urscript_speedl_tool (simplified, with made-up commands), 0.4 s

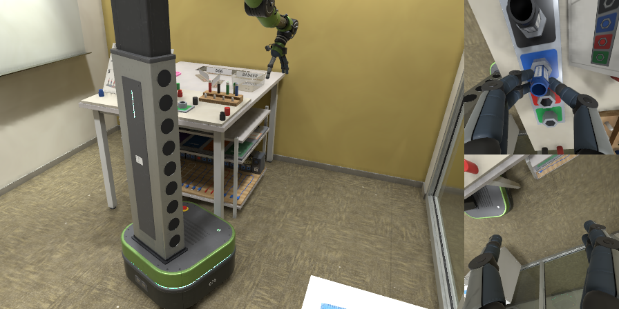R 234 462 1840, 0 100 0, 68 0 74, 126, tips 0 -75 146, 12 74 147, -12 74 147. L -408 589 1933, -2 100 -1, 60 2 80, 19, tips 0 17 145, 12 -20 146, -12 -18 146. Base. Camera 1437, 1 45 89, 100 -2 0

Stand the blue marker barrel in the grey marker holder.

right: speedl(in_tool([0.000, 0.000, 0.000, 0.00, 0.00, 0.00]), a=5)
right: rq_move(0)
right: set_thumb([0.000, 0.000, 0.000])
right: set_index([0.000, 0.000, 0.000])
right: set_middle([0.000, 0.000, 0.000])
left: speedl(in_tool([0.007, 0.001, -0.074, -0.01, 0.03, 0.07]), a=5)
left: rq_move(201)
left: set_thumb([0.000, 0.023, 0.004])
left: set_index([0.000, -0.024, 0.003])
left: set_middle([0.000, -0.021, 0.003])
set_base([0.000, 0.000, 0.000])
